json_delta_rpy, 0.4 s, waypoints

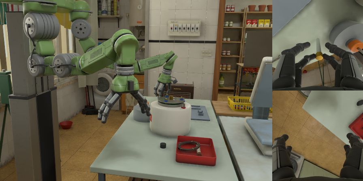R 506 -375 228, 0 0 -100, 76 66 0, 126, tips 19 -85 140, 18 85 140, -18 85 140, -18 -85 140. L 536 398 130, -21 6 -98, -52 -85 5, 40, tips 18 28 147, 18 -28 147, -18 -11 144, -18 22 146. Base. Camera 728 -1175 503, -22 95 -21, 97 23 1

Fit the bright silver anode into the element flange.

{"right": {"position": {"x": -0.5, "y": -0.7, "z": -0.1}, "rotation": {"roll": 0.3, "pitch": 0.2, "yaw": 0.0}, "thumb": {"thumb_x": 0.0, "thumb_y": 0.5, "thumb_z": 0.0}, "index": {"index_x": 0.0, "index_y": 0.2, "index_z": 0.1}, "middle": {"middle_x": 0.0, "middle_y": -0.2, "middle_z": -0.1}, "ring": {"ring_x": 0.0, "ring_y": 0.4, "ring_z": 0.5}}, "left": {"position": {"x": 11.4, "y": -29.3, "z": 68.4}, "rotation": {"roll": 0.1, "pitch": 0.3, "yaw": -17.1}, "thumb": {"thumb_x": 0.0, "thumb_y": -0.4, "thumb_z": 0.0}, "index": {"index_x": 0.0, "index_y": 0.5, "index_z": -0.1}, "middle": {"middle_x": 0.0, "middle_y": 9.0, "middle_z": -3.7}, "ring": {"ring_x": 0.0, "ring_y": -10.0, "ring_z": -3.0}}, "base": {"forward": 0.3, "left": -0.4, "turn_left": 0.1}}
